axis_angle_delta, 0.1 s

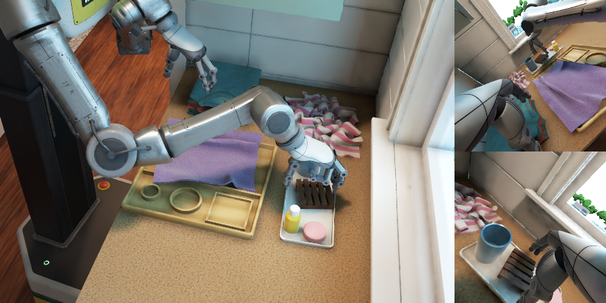R 717 -128 65, 2 1 -100, 94 33 2, 98, tips 9 -6 134, 26 108 136, 7 108 135, -11 44 71. L 335 44 130, 0 0 -100, -100 0 0, 104, tips 9 10 133, 26 -112 135, 6 -113 135, -11 -43 72. Base. Camera 782 -1023 943, -21 70 -68, 94 33 5

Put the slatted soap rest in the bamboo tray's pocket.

right position: 0.9 0.6 -0.1; rotation: -0.02 -0.42 0.91 1.0; gripper: 9.8; thumb: 0.0 0.0 0.0; index: 0.0 0.0 0.0; middle: 0.0 0.0 0.0; ring: 0.0 0.0 0.0
left position: 0.0 0.0 0.0; thumb: 0.0 0.0 0.0; index: 0.0 0.0 0.0; ring: 0.0 0.0 0.0
